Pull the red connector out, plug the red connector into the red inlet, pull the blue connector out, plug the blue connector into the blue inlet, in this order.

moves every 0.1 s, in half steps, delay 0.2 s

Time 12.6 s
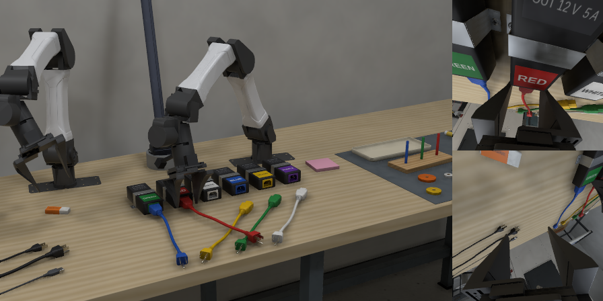C520 R396653621547581466583471547075 L476677644524590464587497550052

L468404473482496490500
L439438448474496489500
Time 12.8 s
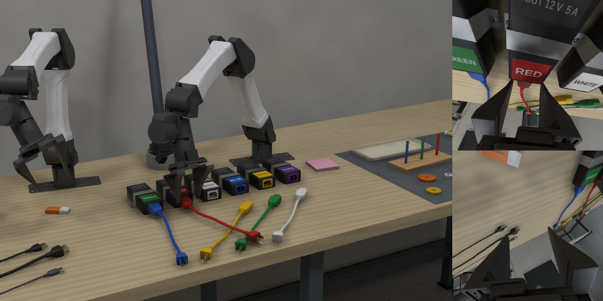C520 R396653621547581466583471547075 L476671644524590463587497550052

L419476431469496488500
L422528438480496486500
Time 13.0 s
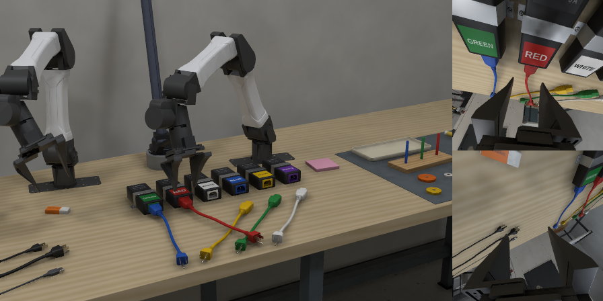C520 R396653621547581466583471547075 L472661641523588457587502550052

L438562459493498485500
L461566482504498491500
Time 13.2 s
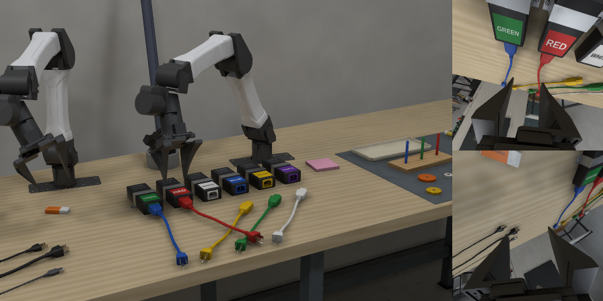C520 R396653621547581466583471547075 L464657635523583449587506549052

L480552501509500494500
L491530506508500499500
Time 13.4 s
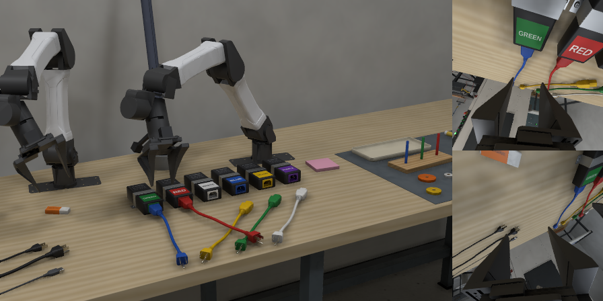C520 R396653621547581466583471547075 L459662632524582448587505548052

hold
hold
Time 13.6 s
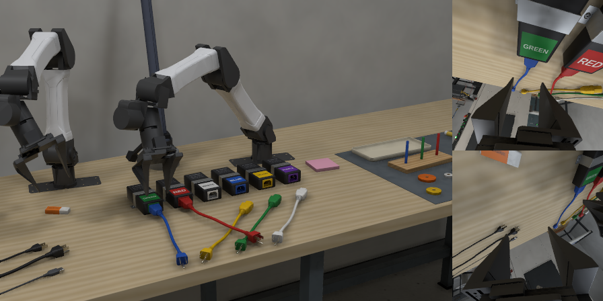C520 R396653621547581466583471547075 L458666632526582449587503548052

L491530499505498503500
L489550495505496503500
L486570495509496501500
L486588500512496501500
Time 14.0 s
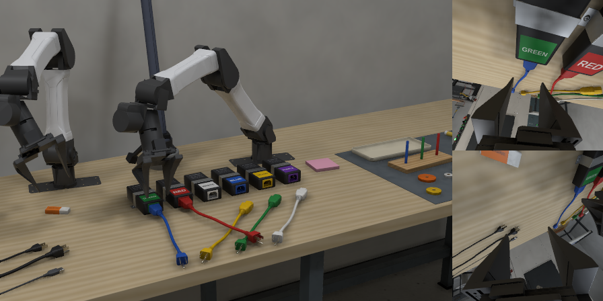C520 R396653621547581466583471547075 L458666632525582450587503548052

L486590502514496500500
L489574502
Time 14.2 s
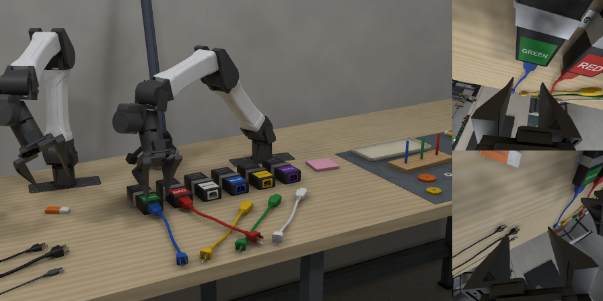C520 R396653621547581466583471547075 L457669632526583451587502549052

L490554500508496503500
L490538498
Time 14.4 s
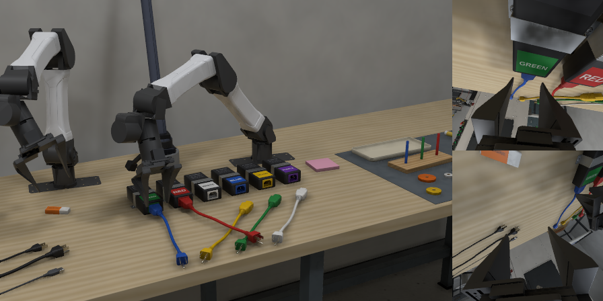C520 R396653621547581466583471547075 L457675633528584454587498549052

hold
hold
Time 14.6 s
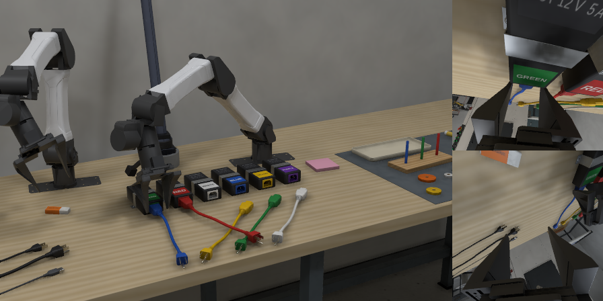C520 R396653621547581466583471547075 L457677633528585455587498549052

hold
L492528497503498502460
